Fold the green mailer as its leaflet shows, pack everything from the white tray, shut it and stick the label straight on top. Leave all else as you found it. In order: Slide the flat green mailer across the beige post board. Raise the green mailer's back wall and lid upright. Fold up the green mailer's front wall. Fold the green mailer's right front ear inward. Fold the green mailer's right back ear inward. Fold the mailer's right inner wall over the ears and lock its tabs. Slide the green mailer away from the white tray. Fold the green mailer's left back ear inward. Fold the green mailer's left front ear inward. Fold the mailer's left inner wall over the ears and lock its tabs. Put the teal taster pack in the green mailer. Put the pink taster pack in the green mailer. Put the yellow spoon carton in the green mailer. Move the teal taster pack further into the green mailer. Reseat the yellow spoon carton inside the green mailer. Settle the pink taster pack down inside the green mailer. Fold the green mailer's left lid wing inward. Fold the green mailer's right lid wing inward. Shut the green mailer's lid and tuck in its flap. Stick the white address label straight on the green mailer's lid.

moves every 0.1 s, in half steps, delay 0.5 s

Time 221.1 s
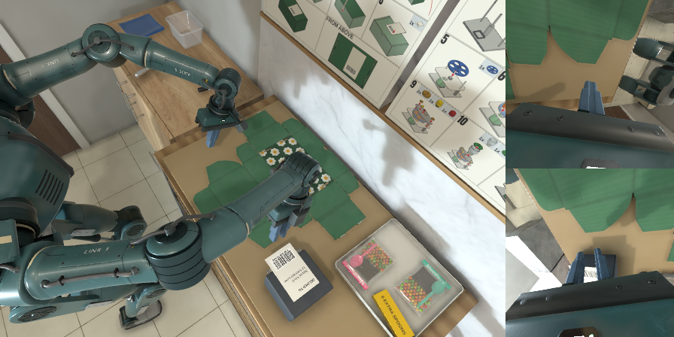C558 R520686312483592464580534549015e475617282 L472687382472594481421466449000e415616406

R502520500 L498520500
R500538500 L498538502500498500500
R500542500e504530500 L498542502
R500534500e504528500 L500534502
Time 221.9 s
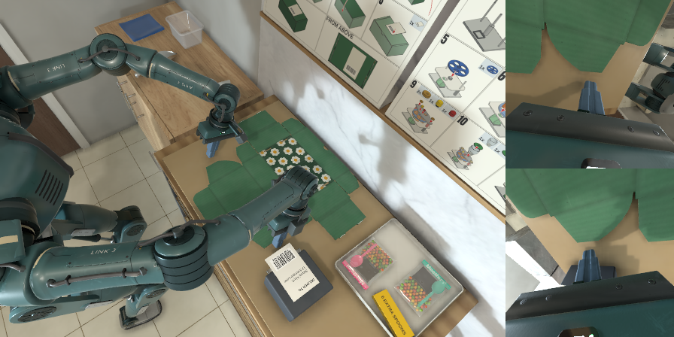C558 R520697311483592465581534548000e476623283 L471697381472594480423465446000e416623407

hold
R493510509 L505510490
R484506517 L506506482
R460506516504500504500 L486506481
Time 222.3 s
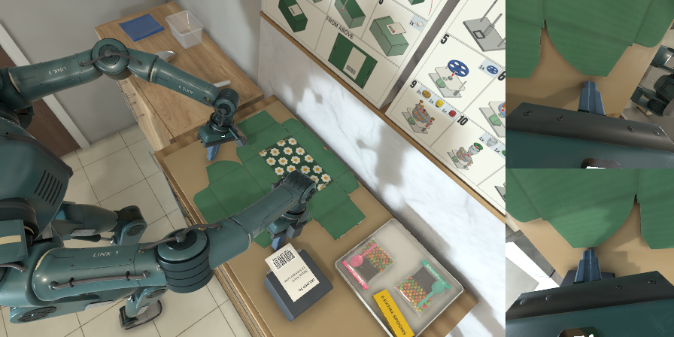C558 R520700311483592465581533548000e476627283 L471701381473594480423466446000e417626407

R441506506509500509500 L455506484498502500500
R424506497515500511500 L433504489
R412506500517500512500 L423506491498502500500
R404506499517502514500 L415506490500502500500e461454549
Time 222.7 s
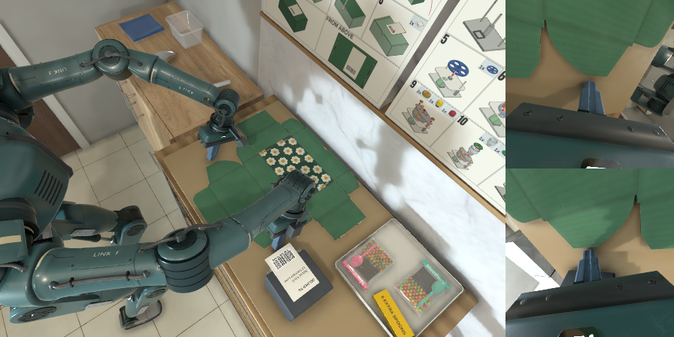C558 R520700312484592464582533548000e476627283 L471701381472594481423466446000e417627406

R398506498517502514500 L409506489500504500500e462456543
R394506498513502511500 L405506489e458460542
R390506499507502507500 L400506490e458466540
R388506499504502504500 L398506490498502502500
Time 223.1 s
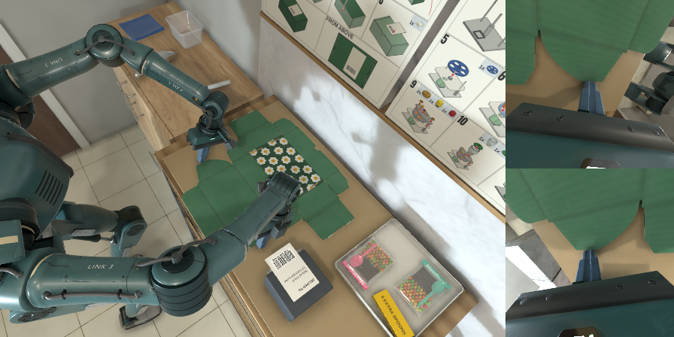C558 R508700312480593470580533550000e476624274 L461701379472594481423466446000e413621413

R388506497504502504500 L400506490e456490544
R392506498 L405506489498502500500e456496542
R394500500502504504500 L407502489
R400498500e495492489 L415498490498502498500e459498534
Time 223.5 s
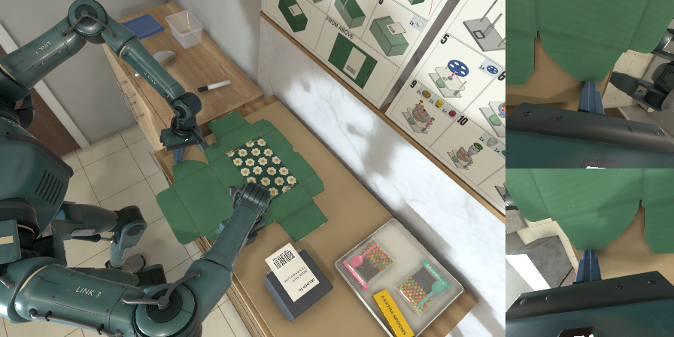C558 R487700310473594479579534552000e473622259 L442701379472594482422467447000e404611423

R408498499e496490496 L423498491e461504534
R418498500502502502500 L433498492496502500500e467506527
R432498499 L442498494e467514529
R469492487 L459496504498500498500e465518529
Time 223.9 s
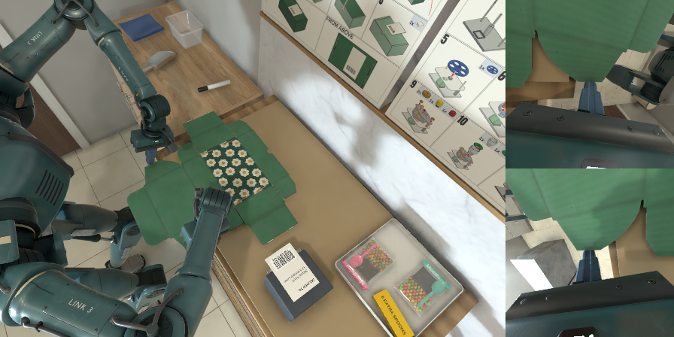C558 R465701309472594481579534551000e471621251 L420702378471594482421466448000e395607432

R504486474508500503511 L478488516e461512526
R521496474530498505500e455538401 L498458520e458494520
R522508482554494507521e428560371 L520432518498500500500
R519512486564492508500 L559450518495498493500
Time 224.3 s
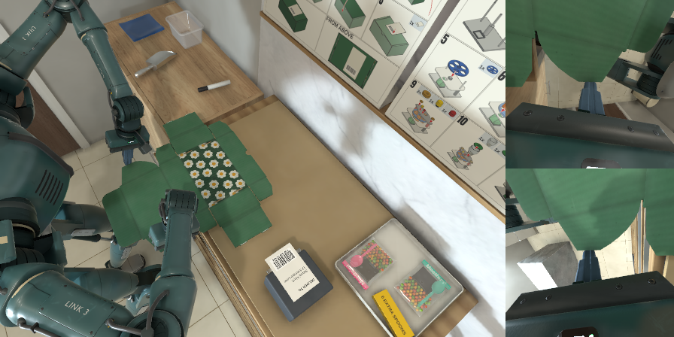C558 R447701307472594480580534550000e470619249 L403701377470594483421465450000e387607438

R517510490567490508515 L590486523491498487500
R517508492567490508500 L606506528488498483500
R517508490568492506513 L610508529488498481500
R515506489566492506500 L608508526488498481500e520524498
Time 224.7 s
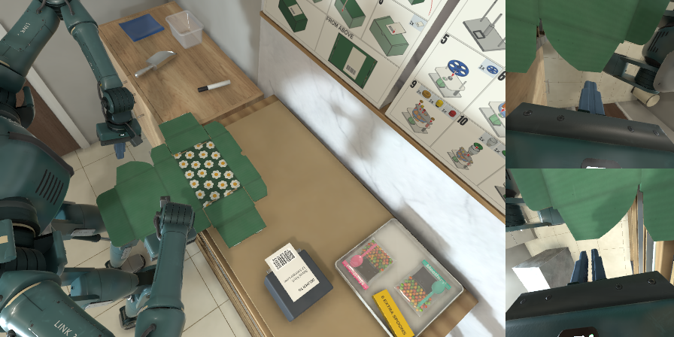C558 R448700303469595495578528556013e465622238 L400695380471594482420466450000e378608444

R513504491566490506513 L608508526488498481500e525524494
R513502495568490506500 L610508527488496481500e529532493
R508500499568490506513 L608508526488496481500e531534491
R506498503568490506500 L610506525488496479500e533532487
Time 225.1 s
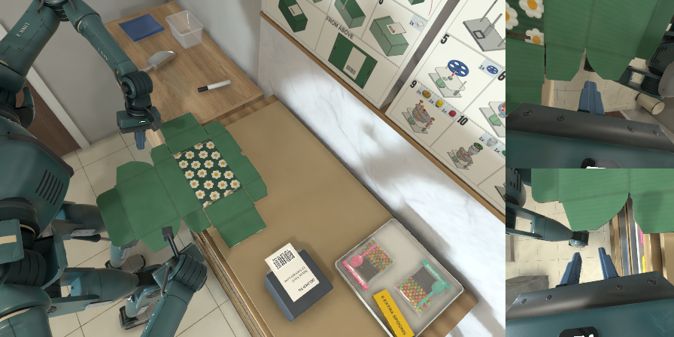C558 R452702301462584539573501568037e446633215 L420692385481595474418471451000e377610445

R504496504566492506512e547514531 L604506524488498481500e517518492
R504498504548494505500 L573504517491498487500e525530488
R500498504530496501500 L543504510495498491500e517526494
R500496502520498500500 L527502507
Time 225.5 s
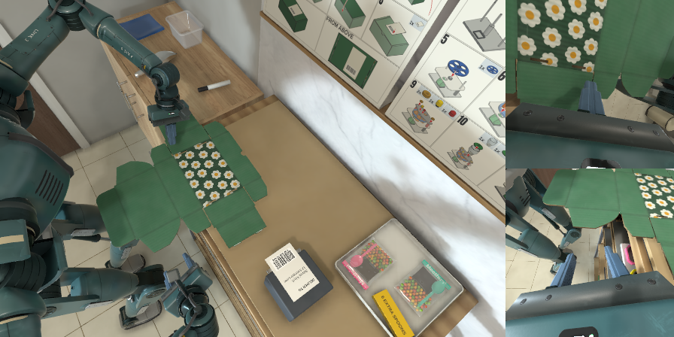C558 R454703300455554571570472566058e437636210 L443693391495594465415478452000e382616444

R500498500516498502500e507516509 L524500506498500496500
R500500500514498501500 L525500506497500494500
R500500500514498501500e503520506 L525502506
R500498502516496502500e501528506 L524502506496498496500
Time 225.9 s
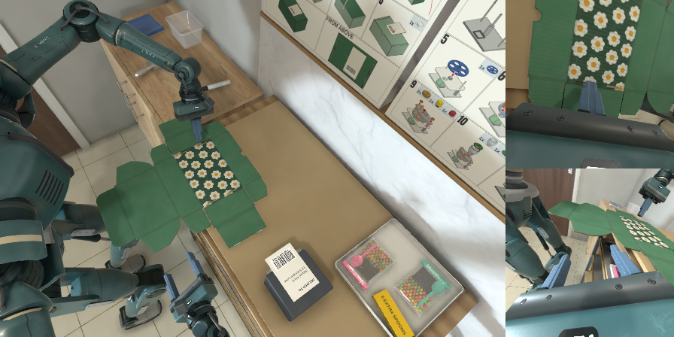C558 R455702300449520584569451554075e445638215 L462694395506591458414484452000e389622441

R500500500516498504500e494536501 L526502504496498496500
R500500500512500503500 L543504510495500491500
R500500498506500501500e494518499 L573506517491498487500
R502500500e496510500 L575518519491498487500
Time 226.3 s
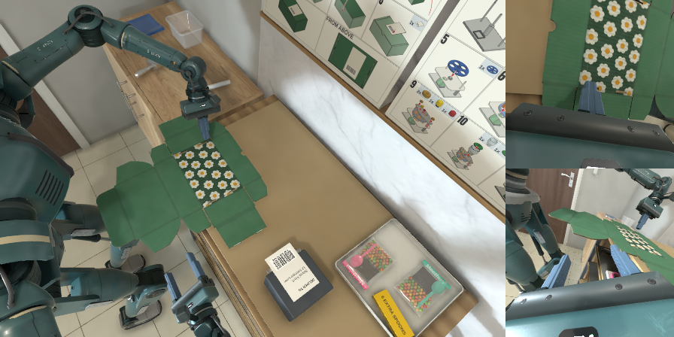C558 R455702300448510585568445548075e447641217 L468694397510589456413486452000e391625440

Re496502498 L547534511495498491500
L518534504
L504518500
hold
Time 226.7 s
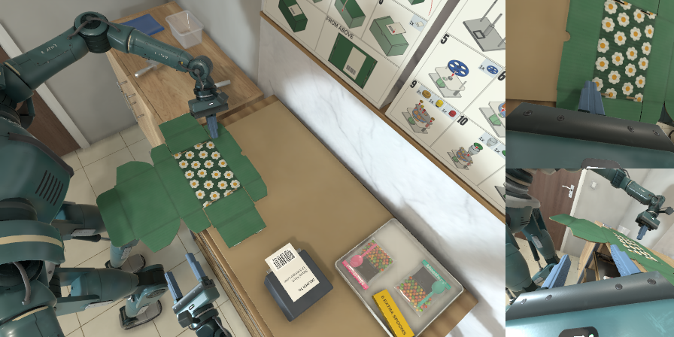C558 R455702300447500585569441543075e447647218 L476695399515587453413489452000e395629437

hold
hold
hold
R485500527 L500512502
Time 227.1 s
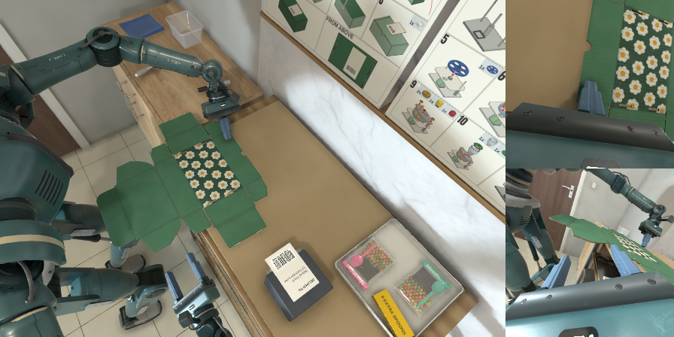C558 R455702300447500585568441543075e446648218 L485699401520584450413492451000e401636432

R469500551
R462500563
R466502563
R466502561500502500500
R464500561
R464500561e514514517
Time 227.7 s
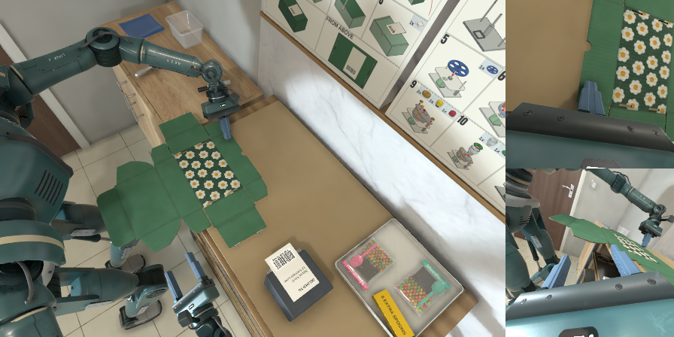C558 R454702302447500585568441543075e446648218 L485699401520584450413492451000e401636432

R468496557500502500493
R482476536498502500500
R495456514496502500480
R510442505492506495500
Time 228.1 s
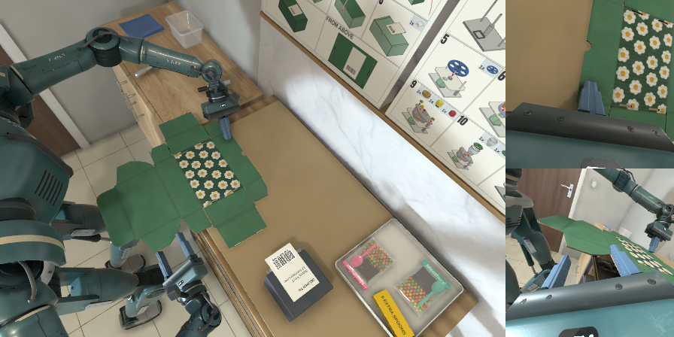C558 R446702315447500585569441543075e448652220 L485699401520584450413492451000e401636432

R519436510490508495479
R532434519490510495500
R547436529489510493485
R557444536489510493500
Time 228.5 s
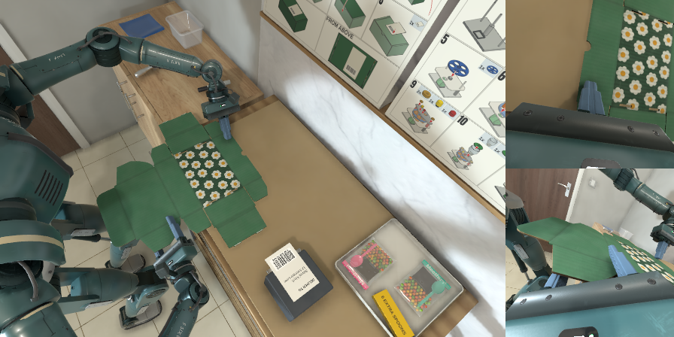C558 R439700327448500585569441542068e450654223 L485699401520584450413492451000e401636432

R565452538489510493490
R566458541487512493500
R566460543487514493491
R560456540487514493500
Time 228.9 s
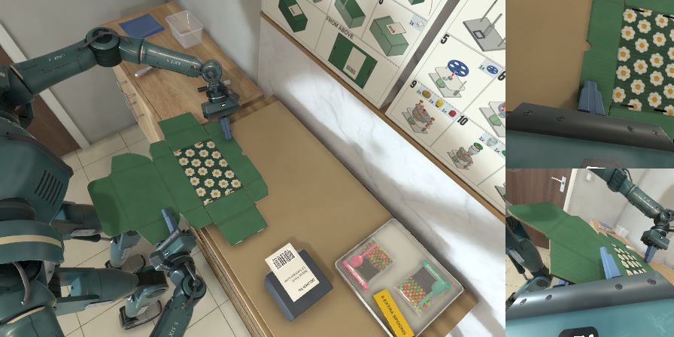C558 R443686329453508588569441542038e448646218 L485699401520584450413492451000e401636432

R551454535487512491488e524478520
R545456528491510491500
R542462526497506494500
R546470523491506507500
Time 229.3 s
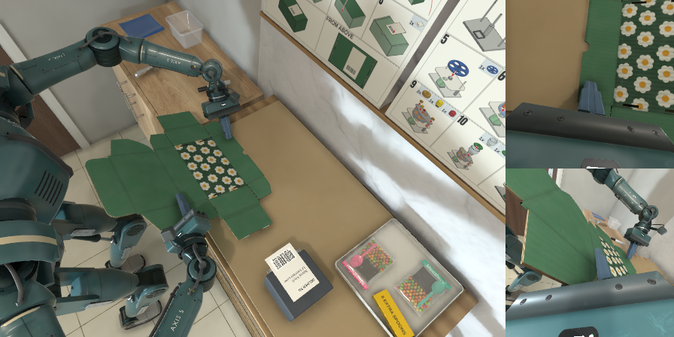C558 R455675336460519590569441543020e450643220 L485699401521584450413493451000e401636432

R548472523482506522500
R552474525477508532500
R552478525477508534500
R552484525477506534500
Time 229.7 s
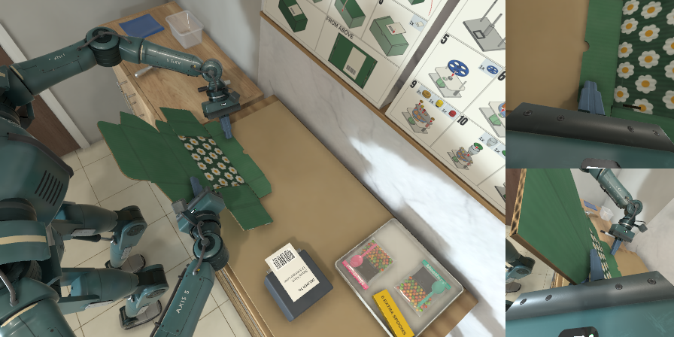C558 R466665344468528590568440543004e456640225 L485699401521584450413493451000e400636432

R550488523477506532500
R546492521479506532500
R541496516479506532500 L496512500
R520504502481506530500e510486521 L500502502
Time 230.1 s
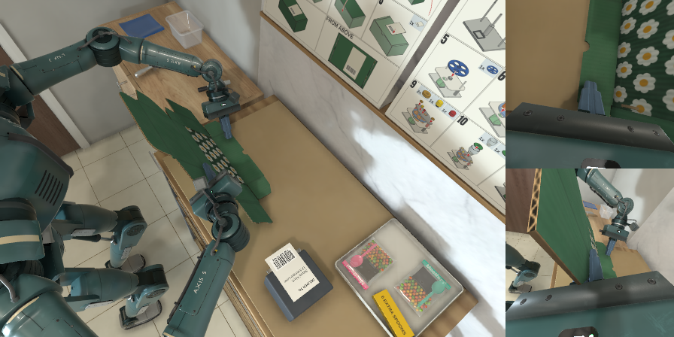C558 R474658349463532587574454548003e462638233 L485699401521584450413493451000e400636432

R493516487483506527500 L506492505502500500500
R467532471486506519500 L526490519507494493500
R446550461489504513500 L547494529512490483500
R438566460493500509500 L542502524509492485500
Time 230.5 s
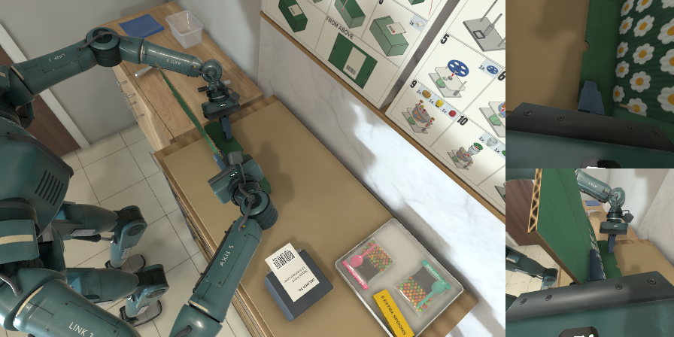C558 R483654355455536582582481554003e469635245 L485699401521584450413493451000e401636432

R443576464495498508500 L525510514505494490500
R456582472 L511510507
R466582479
R477574486498500502500e493518491 L500500500
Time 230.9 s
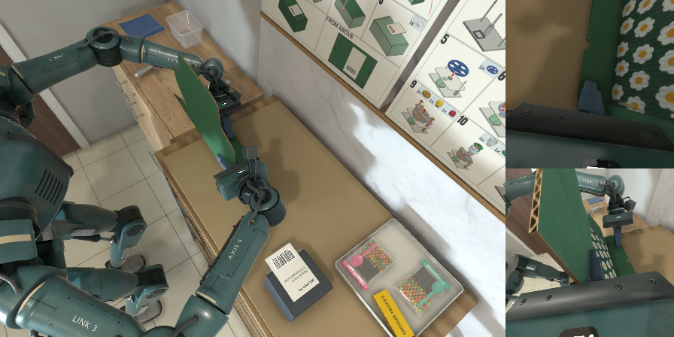C558 R482656353451537579585501552003e470634246 L488698403523585452414495449000e401635431

R489558493e500512502
R494542495
R498528498
R500514500
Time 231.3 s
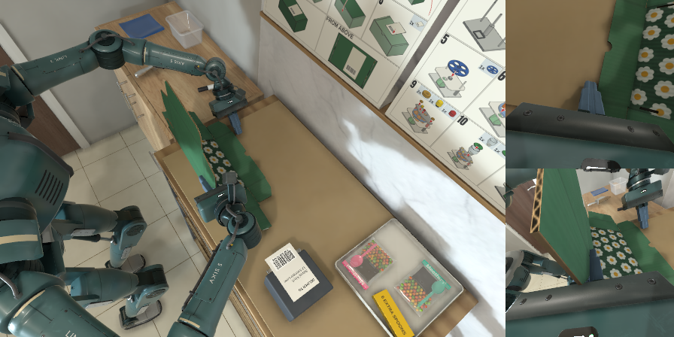C558 R471671346450537578585506552003e465639237 L494699406532585458416504445000e403636430

hold
hold
hold
hold
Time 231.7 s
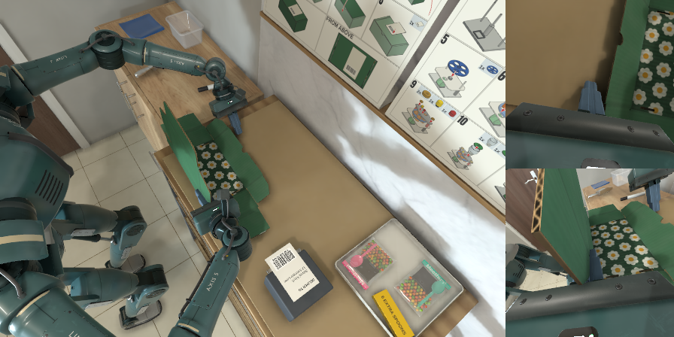C558 R467684344450537578585506552003e464642236 L494699406532585458416505445000e403636430

R500508500 L492494483
R500510500 L481486468500502500500
L478478474
L481472484500502502500
R500512500 L479470484498502504500
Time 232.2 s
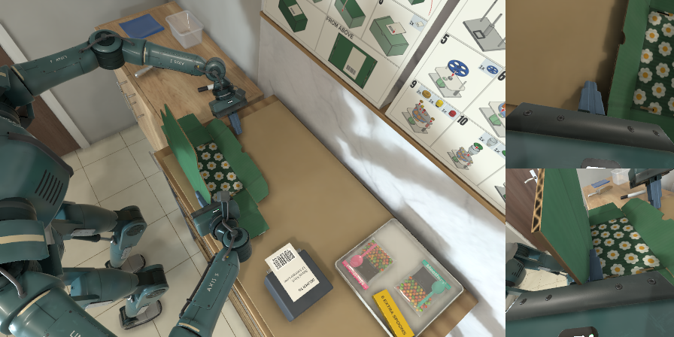C558 R467685344449537578585506552003e464643236 L494699406532585458416505445000e403636430

L474468481498502504500
L466472479
L460478474498502502500e476470520
L459486470498502504500
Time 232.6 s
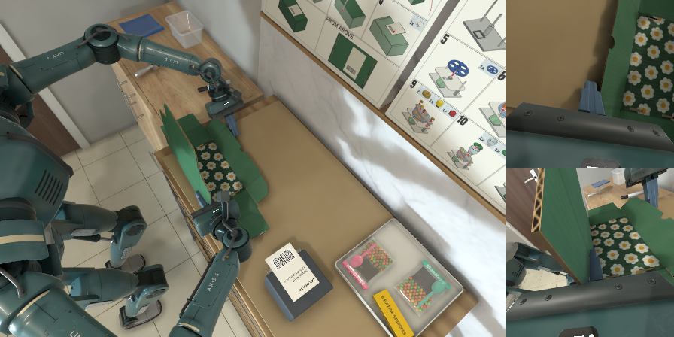C558 R467685344449537578585506553003e464643236 L491696402532585458416505446000e400633433

L457494470498502504500
L459502470
L460506472
L464514474
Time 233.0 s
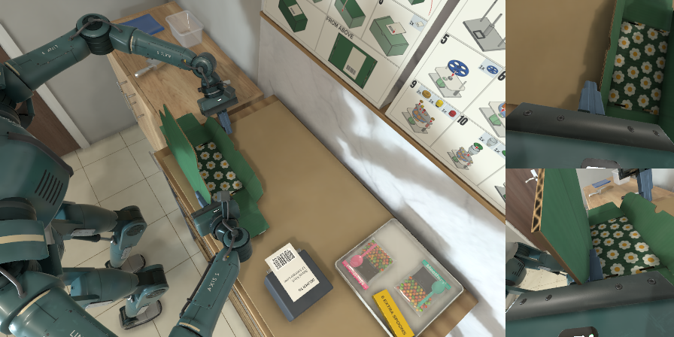C558 R467685344449537577585506553003e464643236 L485690399530585456415503447000e396628436

L472518479
L508504505
R502510500 L543488532
R502506500 L557490558
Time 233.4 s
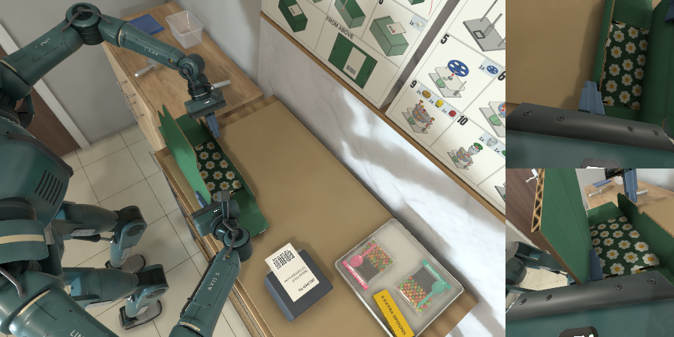C558 R467685344448537577584506554003e464643236 L475688393528585455415501448000e390624440

R502504500 L549502573498498500510
R502502500 L527512573490498503507
L506518561481498508510
L492518545475498514500
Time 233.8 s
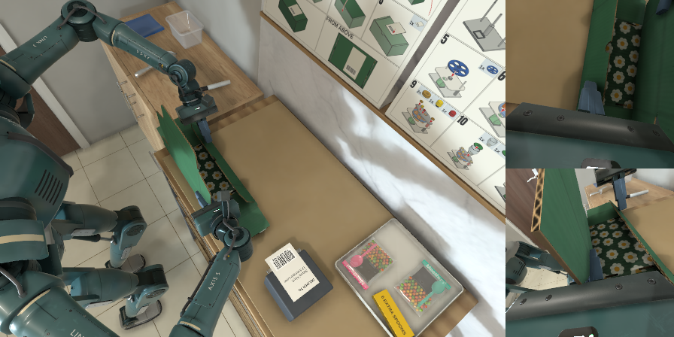C558 R467685344448537577584506554003e464643237 L471689391528585455415501448000e388623442

R500502500 L485516533472498515509
L481514526473500513500
L482514524475500514500
L488510517485500509500
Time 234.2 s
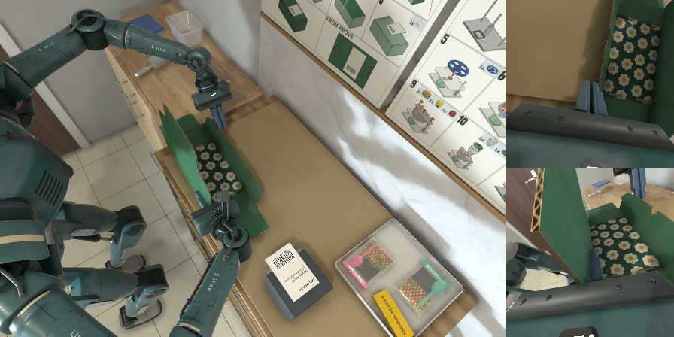C558 R467685344449537578585507553003e464643236 L481689404528584453415498447005e392629439

hold
hold
hold
R502504500 L494512497
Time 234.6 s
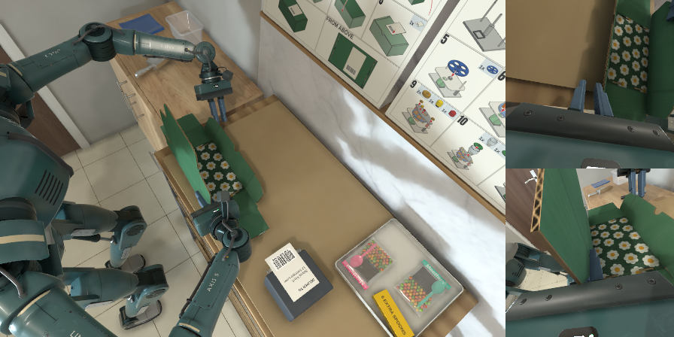C558 R467685344449537578585507552003e464643236 L478692412520575437417479449016e394637438

R502506500 L486520495500498500508
L481510492
L479492488500500500517
R500506500 L479486484498500500500
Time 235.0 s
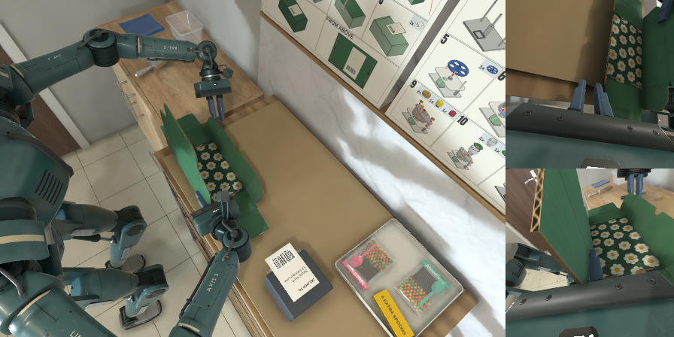C558 R467685344449537578585507552003e464643236 L477693414517571432417473451016e395640437

L483490484494498497517
L490492481494498497500e485496513
L496494476494500497517e493494505
L507492471494500495500
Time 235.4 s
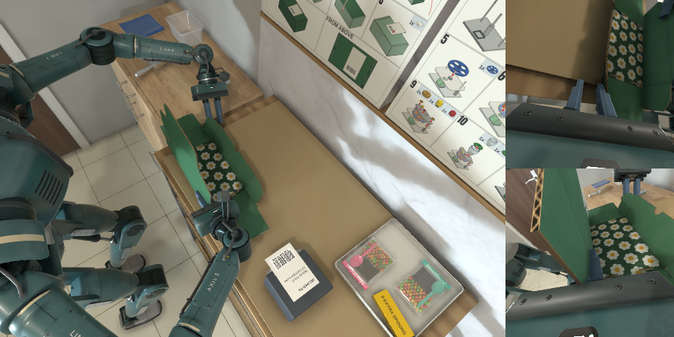C558 R467685344449537578585507553003e464643236 L474695413518571432418473450028e392641439

L515494467494498495500
L517496466494498497500
L519496466494498497485
L515500465494498497500
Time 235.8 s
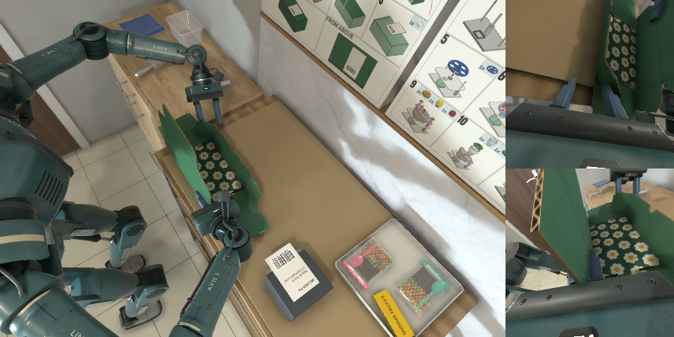C558 R467685344448537577584507553003e464643236 L471693409520569430418472450054e387639443

L513504465494498495475
L511504469499498486500
L507502473506500476473
L504502478509500473500
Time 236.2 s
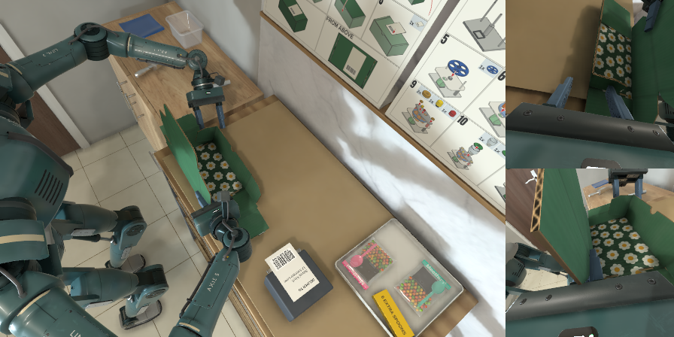C558 R467685344449537578585507552003e464643236 L473692402522566428418473450061e387639443

L504500484508498475500
L503500492506498484500
hold
hold
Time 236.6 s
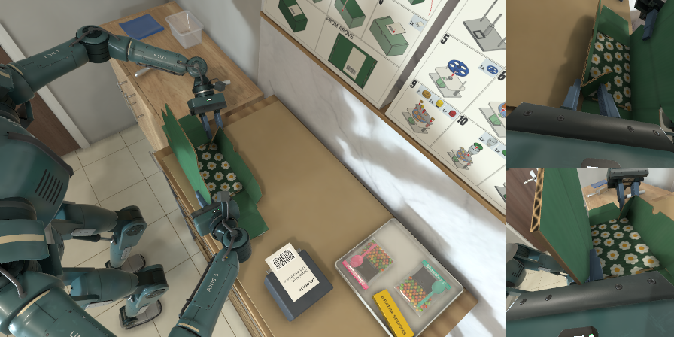C558 R467685344450537578585507552003e464643236 L476692396528563427417478449027e388641442

hold
L481498528500500500511
R500506500498500502500 L462492557498500500513
R504506502495500508500 L451490568492500495500
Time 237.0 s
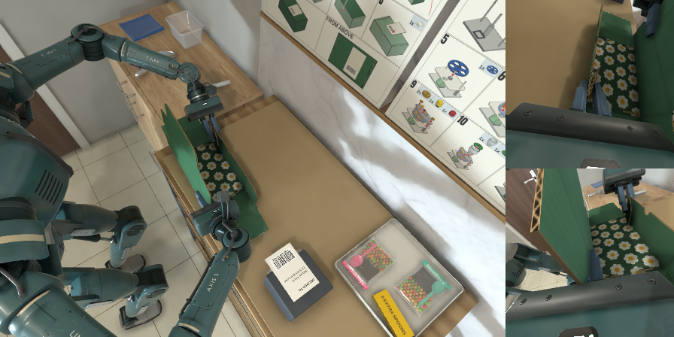C558 R467685344450537578585507552003e464643236 L476692393537562431415493448012e384642445

R508506505491502515500 L451492552487500489493e437512526
R513508507486502521500 L453496534483500484500
R515508508483500527500 L456498520480500482488
R515510509481500528500 L458498514478500482500
R515510509481500528500 L458498514478500482496
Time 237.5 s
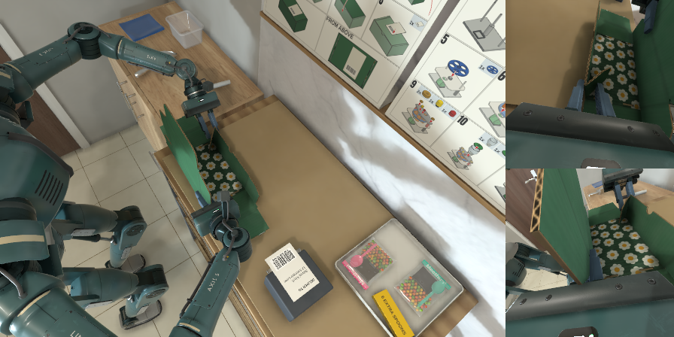C558 R467685344449537578585507553003e464643236 L472692399538561430415493448025e379642447

R513512507483502529500 L455498510478500482500
R511510507484502525500 L449500507478500482495
R502506502493500507500 L438498494481500486500
R492502497507500489500e497492490 L429500481487500489500
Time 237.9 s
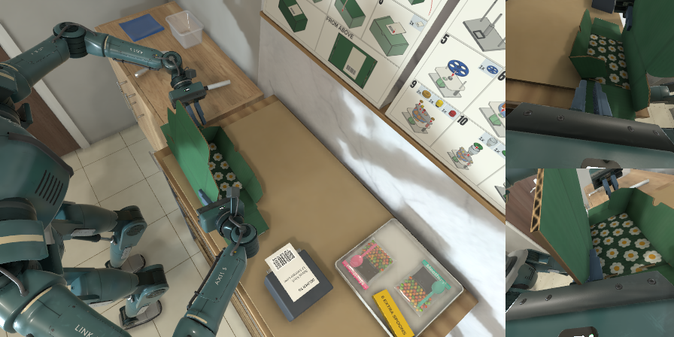C558 R469685345444536574583523551003e467643241 L462690407544548424414496448010e365646452

R487500493512500477500 L427502467493500493500
R487500491514500475500 L430504459
R487502491514500477500 L432504457
R487502493512500477500 L438504456
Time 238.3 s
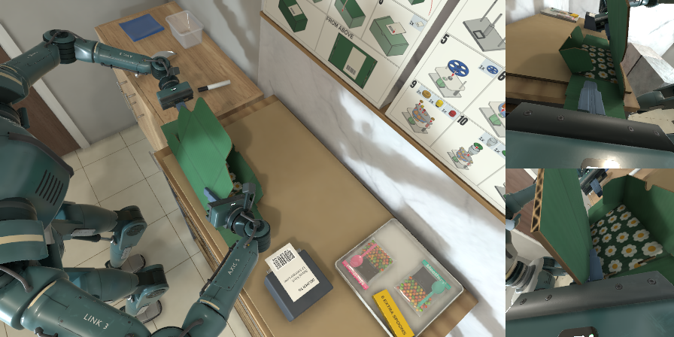C558 R472686347437533570576545547003e470644247 L452690409549529418414499448000e353653453

R485504492512500475500 L474504455
R487504491512500475500 L512502455
R489506493510498479500 L530500459e536512501
R491506493507498485500 L529500467e534508501
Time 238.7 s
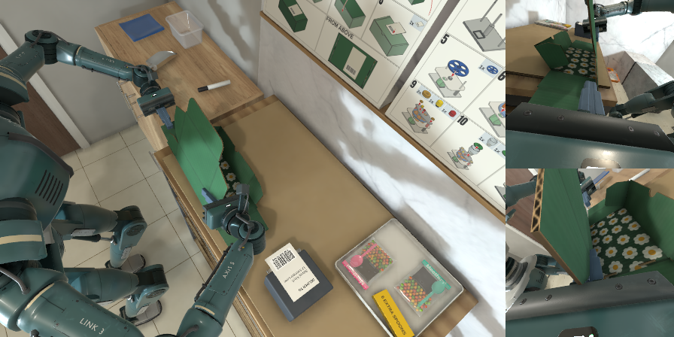C558 R471686346441535573580534549003e468643243 L438690404551521417415500448000e338652453

R494506495505500490500 L529502489e530508501
L531502509500500500513
L529500513
L524498504500500500531
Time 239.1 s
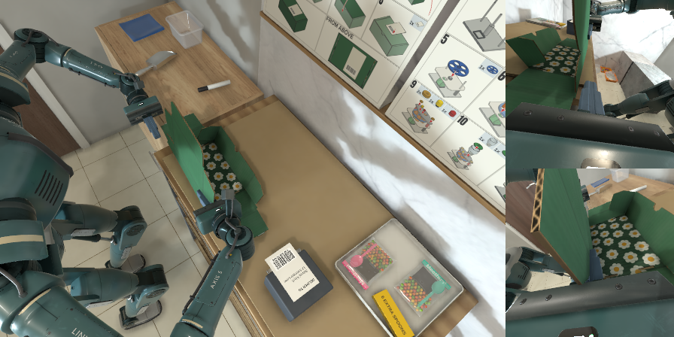C558 R468685344449537577585511551003e465643237 L430691394551521417415500448000e333652453

R500506500498498500500 L520500496
L521500488500498500525
L520500478
L521500470500500500505
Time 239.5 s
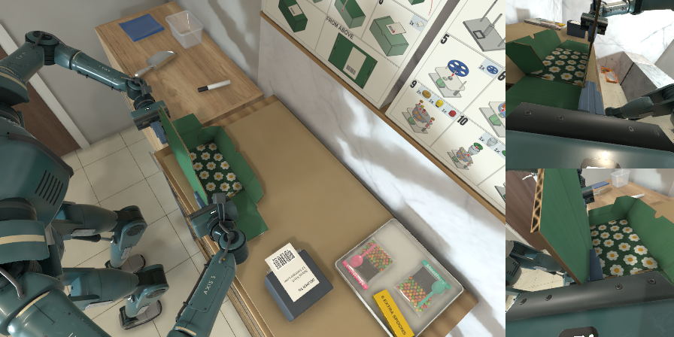C558 R466685343451537579585501552003e463643234 L436691390551521416415500448000e340654453

L519500466
L517500467500500500491
L513500471
L511500473500500500489
